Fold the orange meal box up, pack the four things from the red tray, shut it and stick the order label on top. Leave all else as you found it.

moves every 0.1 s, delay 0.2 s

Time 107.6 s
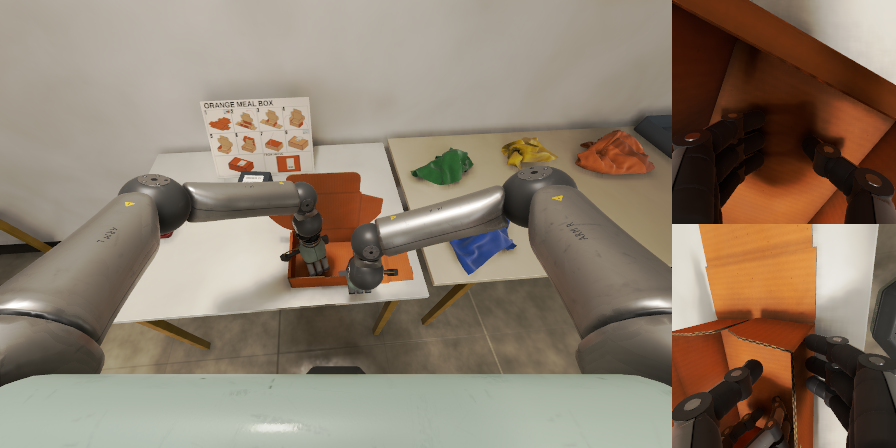C555 R523676335502592540510539409040t500471645i523528647m500528647r477528647e586573319 L487687347500600499459501591035t500526644i523474646m500474646r477474646e431577320 E500554

R515507496504469490500
R514505499506467489500
R512503503508466488500e515492497
R510501504509466487500e521499493
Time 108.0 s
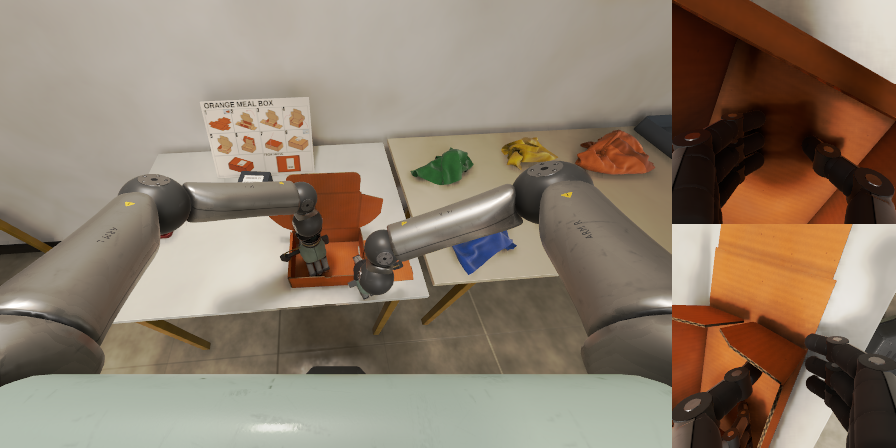C555 R528678333499590543546539420040t500471645i523528647m500528647r477528647e589570319 L487687348500600499459501591035t500526644i523474646m500474646r477474646e430577320 E500554

R509501505510467487500e524502490
R507500509510468487500e520496493
R505500513510468487500e516491496
R503499514510471489500e511491497
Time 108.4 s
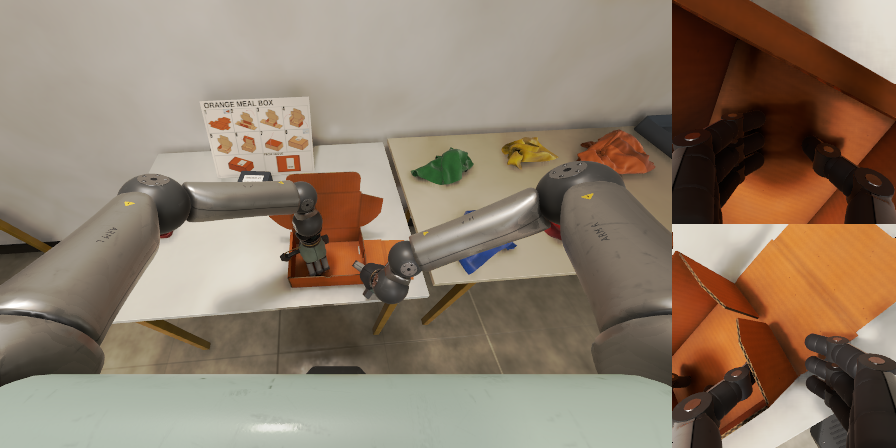C555 R532679336493585552584534457040t500471645i523528647m500528647r477528647e597568317 L487686347500600499459501591035t500526644i523474646m500474646r477474646e430577320 E500554

R502499512508476492500e509493497
R501499508505486495500e504496499
Re501499500
hold
